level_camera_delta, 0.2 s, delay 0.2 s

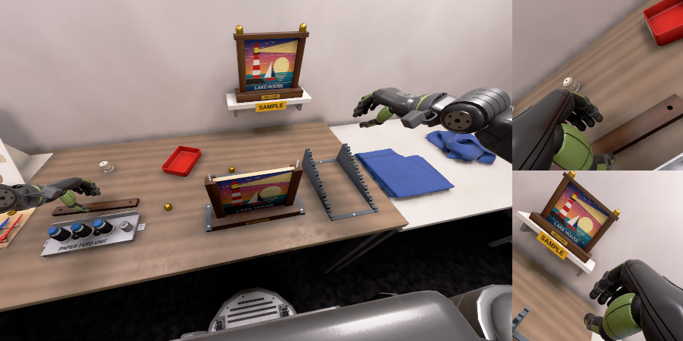R 318 276 463, -18 87 47, -30 -50 81, 20, tips 15 29 125, 21 65 126, 4 65 126, -12 65 122, -28 66 109. L -567 503 318, 8 99 7, 13 6 -99, 46, tips 15 -16 124, 21 -77 126, 4 -78 125, -13 -78 121, -28 -80 109. Base. Camera 553, 0 74 67, 100 0 0

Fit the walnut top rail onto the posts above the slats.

R500500500500500500499t500500500i500500500m500500500r500500500l500500500 L500531500500500500490t500495500i500506500m500505500r500504500l500506500 B500500500
